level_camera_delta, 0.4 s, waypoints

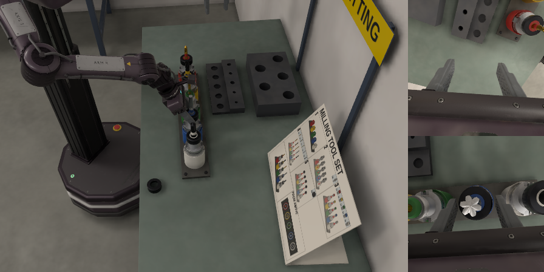R -56 1017 930, 46 89 4, 9 0 -100, 58. L 41 858 1329, 0 100 0, -94 0 -33, 65. Base. Camera 1174, -1 78 63, 100 1 0

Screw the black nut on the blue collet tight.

R501500497501424500500 L500500501500500500500 B500500500
